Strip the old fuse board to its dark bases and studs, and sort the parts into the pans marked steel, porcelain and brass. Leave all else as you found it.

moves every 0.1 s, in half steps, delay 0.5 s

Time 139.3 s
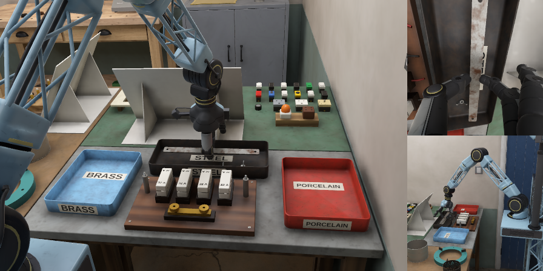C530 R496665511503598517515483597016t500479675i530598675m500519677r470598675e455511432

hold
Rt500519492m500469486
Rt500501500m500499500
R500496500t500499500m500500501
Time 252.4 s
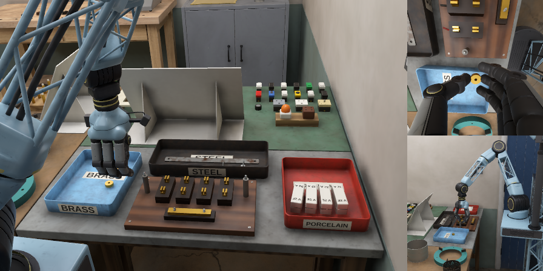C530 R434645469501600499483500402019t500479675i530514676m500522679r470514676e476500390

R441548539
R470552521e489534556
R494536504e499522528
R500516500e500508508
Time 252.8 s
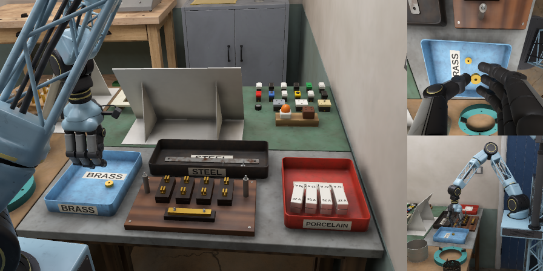C530 R413646482500600499482499402019t500479675i530514676m500522679r470514676e470503408

R500502498e500500498
Rm500488496e500498498
hold
hold
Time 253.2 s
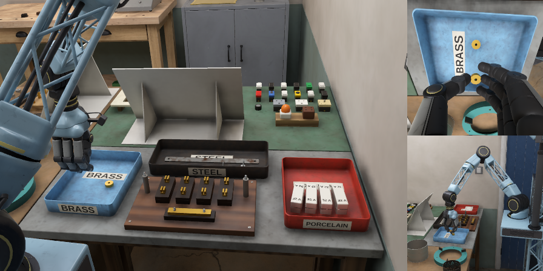C530 R403656489500600499481499402019t500479675i530514676m500522679r470514676e464512426

R500524500
R500548502
R498560502
R498550500
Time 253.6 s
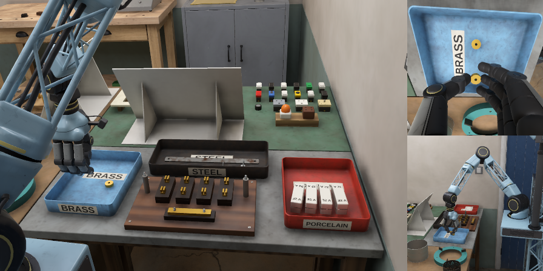C530 R403656489500600500481500402019t500479675i530514676m500522679r470514676e464512426

R498532498e498520520
R500518500e500512512
R500506500e500504504
Re498500502
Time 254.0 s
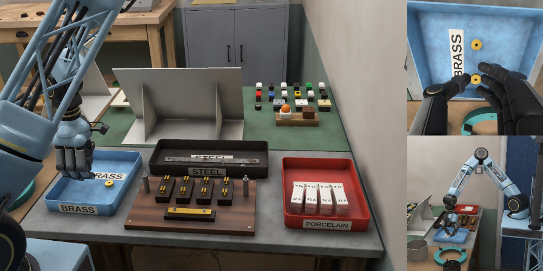C530 R402664489500600499481499402019t500479675i530514676m500522679r470514676e464515431

hold
hold
Rt500503499m500494498
R500498500t500501500m500499500
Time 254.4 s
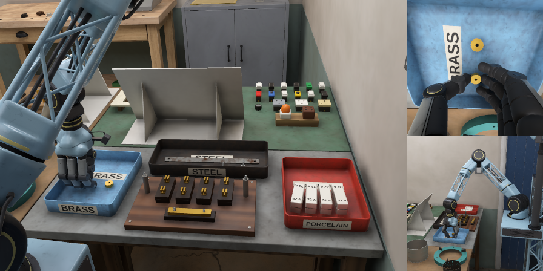C530 R402669489499600500481500402019t500479675i530514676m500522679r470514676e464518433

Rt500499500i500501500m500501500r500501500
hold
Rt500499500i500502500m500501500r500502500
R502496500t500498500i500502500r500502500
R502478500t500494499i500506500m500505499r500506500
R500456500t500493500i500509501r500509501
R498432500t500495500i500509501m500503499r500509501
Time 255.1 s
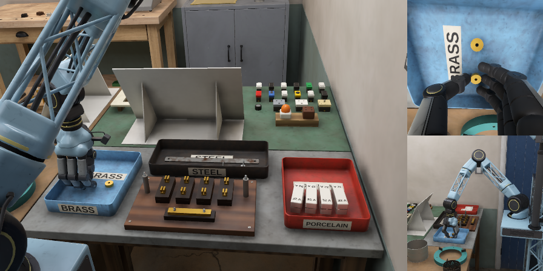C530 R402668489500600500481500402022t500478675i530515676m500524679r470515676e464518433

R498422500t500497501i500507502r500507502
R500430500e503470458
R500450498e503482472
R500474500e504492486
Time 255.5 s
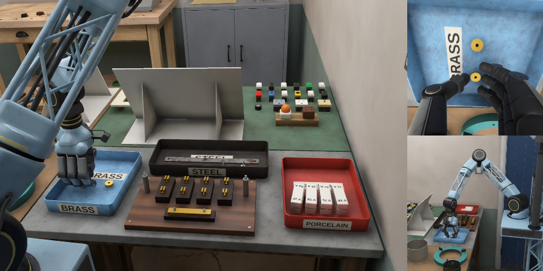C530 R402666489500600500481500402027t500475675i530518676m500526679r470518676e464517432

Re502498496
R500500500
hold
hold
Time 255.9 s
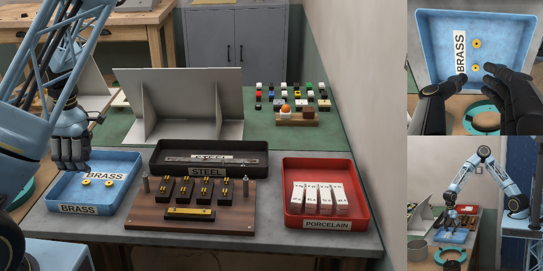C530 R402651489500600500481500402033t500471676i530526678m500528678r470526678e464509422

Rt500497501i500506502m500503501r500506502
Rt500482506i500523504m500518505r500523504
Rt500459506i500563499m500540505r500563499
Rt500444500i500577488m500554500r500576489
Ri500568480m500547495r500568480
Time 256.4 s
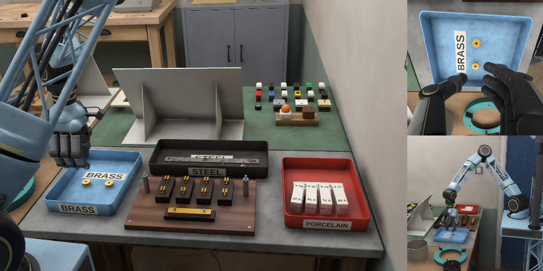C530 R402650489500600500481500402033t500471676i530527678m500528678r470526678e464509422

Rr500543478
Rt500483495r500522485
Ri500512490r500512490
Rt500494498
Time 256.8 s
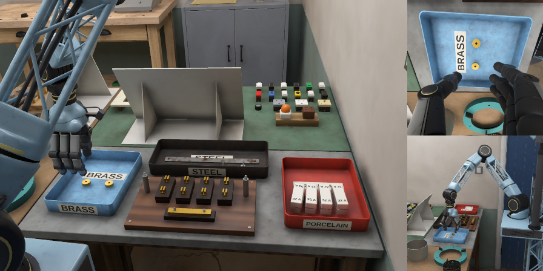C530 R402650489500600500481500402099t500439683i530579681m500562684r470579681e464509422

R508494496t500502499m500497500
R520484488t500507500m500493500
R541480473500498498500t500510500m500490500
R565484461t500510499i500501500m500490499
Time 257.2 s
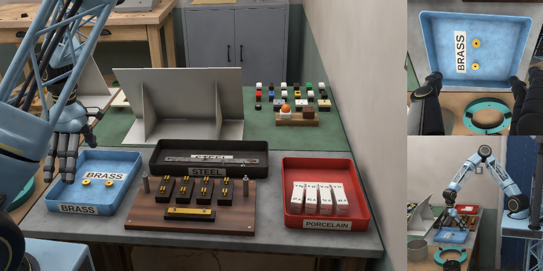C530 R402650489500600500481500402152t500409677i530618663m500590678r470622659e464509422

R581492452t500509499m500490499
R591496446t500508499m500490499
R593498444t500507500m500489500e542488421
R593500444500498500500t500507500m500489500e542492421
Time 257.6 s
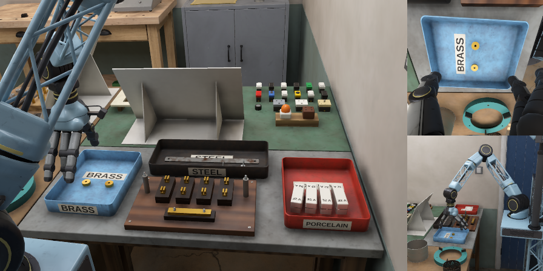C530 R406647487500600500481500402146t500414677i530624657m500583679r470624657e466506417

R593502444t500507500m500488501e536492421
R593500444498498500500t500507499m500488500e528492421
R591500444t500508499m500488500e526494421
R593500444t500508500m500488500
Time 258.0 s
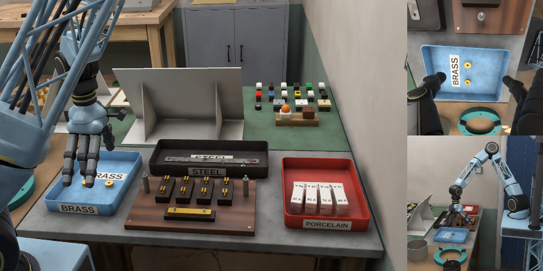C530 R424646476500600500482500402123t500424676i530625657m500570678r470625656e472502402

R593500444500498500500t500508500m500488498
R593500444t500509500m500488492
R593500444t500510500m500488487
R591500444498500498500t500510500m500489484
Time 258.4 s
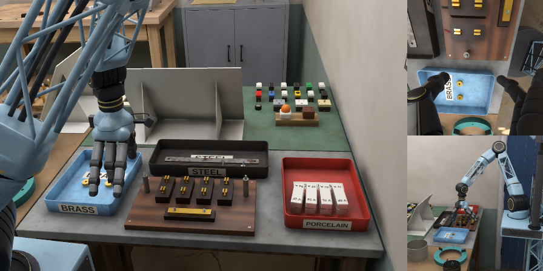C530 R443646465500600500483500401101t500432676i530625657m500556678r470625656e479501385

R589508446498498498500t500510500m500490489
R587522448t500510497m500490494
R571546459t500511492m500497499
R543570473t500511487m500496500e542536505
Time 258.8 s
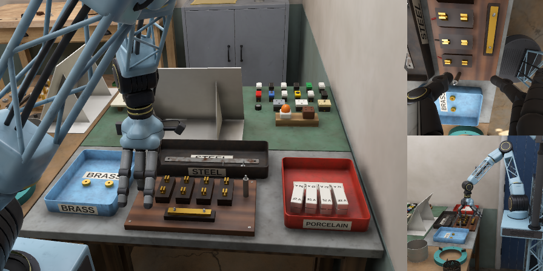C530 R462646454499600500485500401076t500441676i530625657m500541671r470625656e484501369

R518578490t500511484m500497500
R506566498t500510489
R500544500t500509494
R496526500t500507498m500499500
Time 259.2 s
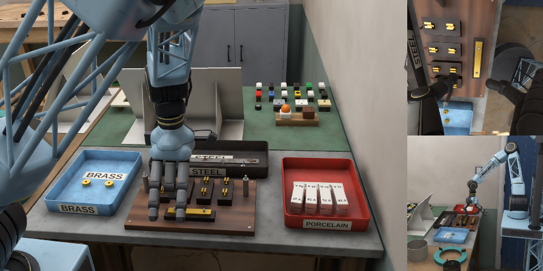C530 R477649445499600500486500401056t500451675i530625657m500530660r470625656e487502359

R498514500t500496504m500498499r500500501
Rt500496503i500498502m500494498r500498502
Rt500503500i500499500m500499500r500500501
Rm500501501
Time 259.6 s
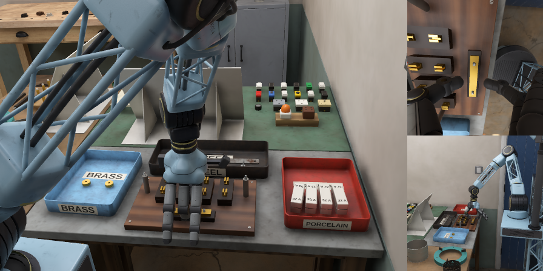C530 R481663442499600499486499401038t500465659i530625657m500527660r470625656e495510362

Ri500501498m500503501
Rm500499501
R498502502t500504499m500495500
R496504502t500504500i500505495
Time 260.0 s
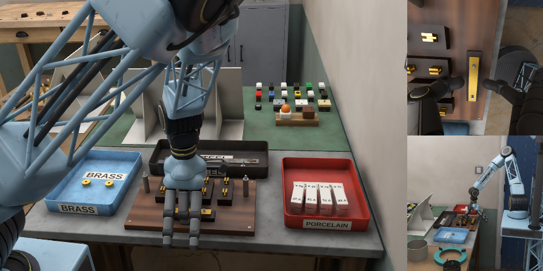C530 R481666442500600500486500401034t500466660i530624658m500523659r470624658e496511365

R496504502t500504500m500495500
Rt500504500m500495500
R498504502t500504500m500495500
R500508502t500504500m500495500
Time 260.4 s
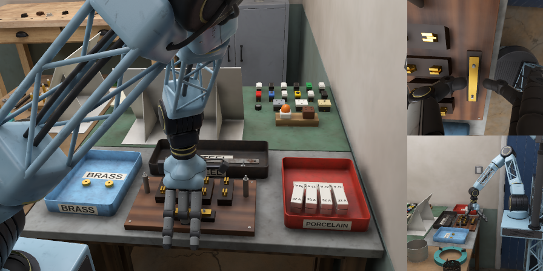C530 R481666442500600500486500401030t500471658i530620661m500525660r470625657e496511365

R500508500t500504500m500495500
Rt500504500m500498500
Rt500502499i500505496m500495498r500499501
Rt500508495i500502498m500486491r500495504
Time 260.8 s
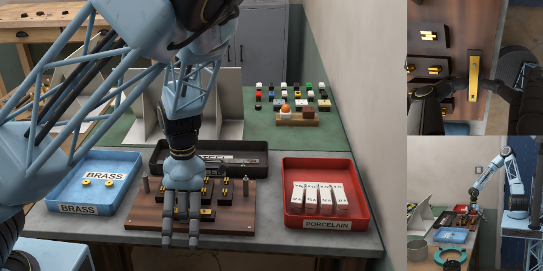C530 R481666443500600499485499401020t500475658i530619662m500519660r470625657e497512366

Rt500513492i500498502m500477485r500493506
Rt500515491i500493505m500475483r500493506
R500500500t500516491i500492506m500474484r500492506
R500498500i500493505r500492506
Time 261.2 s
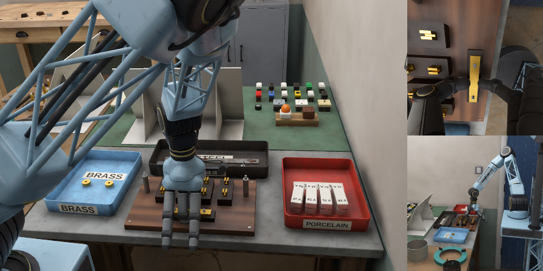C530 R481667443500600500485500401013t500479658i530620661m500515660r470625657e497512366

R500496500i500492505r500492506
R500494500i500493505r500492505
R500492500i500493504r500492505
R500488500i500494503
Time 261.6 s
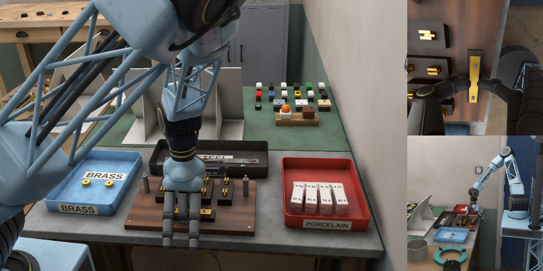C530 R481667443500600500485500401011t500480657i530614666m500514659r470617663e497512367

R500486500i500499501r500493504
R500484500i500497501r500494503
R500480500
R500472500i500502498r500496502
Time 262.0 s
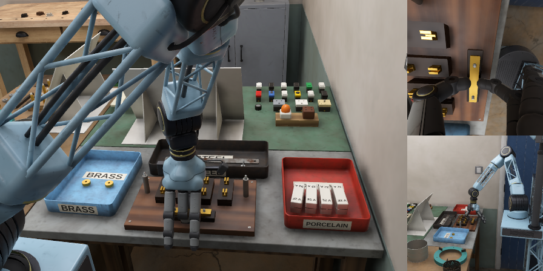C530 R481666443500600500486500401011t500480657i530606671m500514660r470607670e497512366

R498450500r500496502
R492428504e469468463
R468422525498500500500
R441432549496500502500
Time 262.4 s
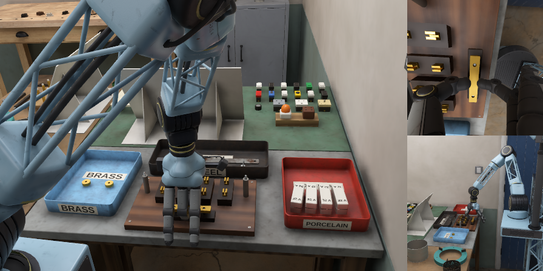C530 R481663443500600500485500401010t500480657i530600675m500514660r470600674e495510364

R419460568494500502500e513516550
R411484572492502502500e537542569
R411500572492502502500e528540591
R408502578494502502500e500522606
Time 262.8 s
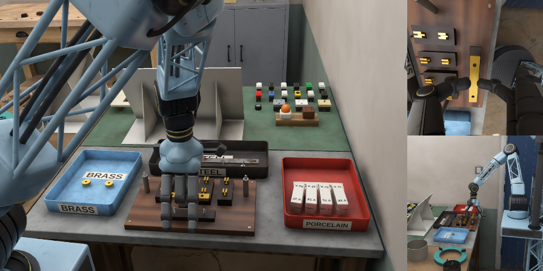C530 R478651444500600499485500401010t500480657i530601675m500514660r470597676e489504359

R402500578494502502500e488518608
R406500576494502502500e484520608
R406498576494500502500e480524606
R404498578494500502500e476526606
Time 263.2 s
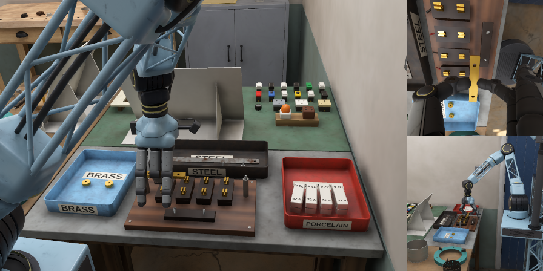C530 R464645456499600495484495401010t500480657i530601675m500513660r470596676e491506368

R404500578494502502500e470530607
R402500580494502502500e464532607
R402508578494502502500e460538607
R411532572e462548605
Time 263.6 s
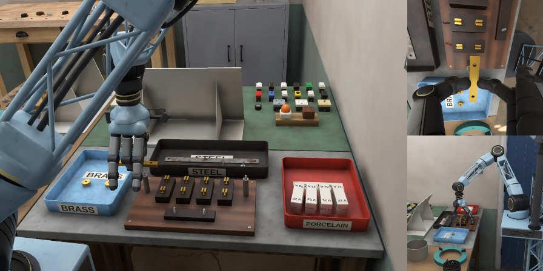C530 R442645473498599490483490402010t500480657i530601675m500513660r470596676e488512395

R429554557496500502500e470554593
R461560531e485548564
R486550510e497532534
R500526500e502512510
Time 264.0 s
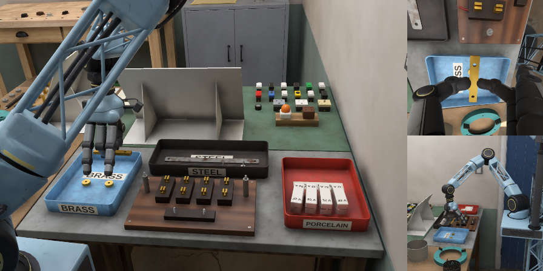C530 R422646489497599484482484403010t500480657i530601675m500513660r470596676e481519418

Re502502500
hold
hold
hold
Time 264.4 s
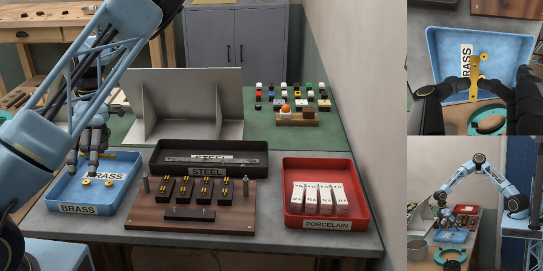C530 R412657497497598482482481403010t500480657i530601675m500513660r470596676e477528432

R500500500
R500508500
R502534500500502498500
R502556498
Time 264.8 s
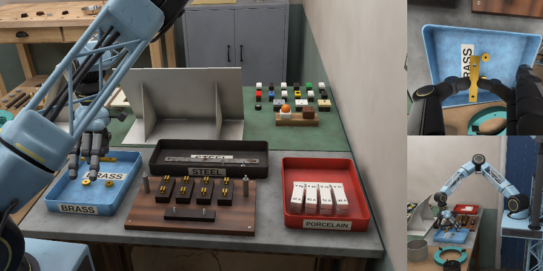C530 R412658497496598483482482403010t500480657i530601675m500513660r470596676e477529433

R504566498
R504556498
R502536498e508524512
R500518500e508516506
Re504506500
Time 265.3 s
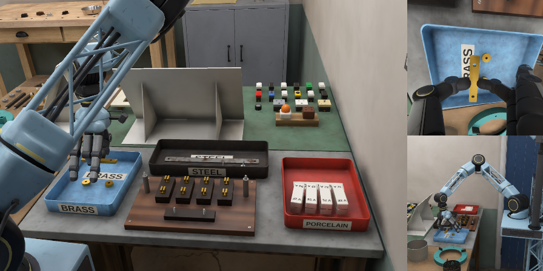C530 R412662497497598482481482403010t500480657i530601675m500513660r470596676e477531435

R500500500
hold
hold
Rt500515492i500506497m500476484r500499500
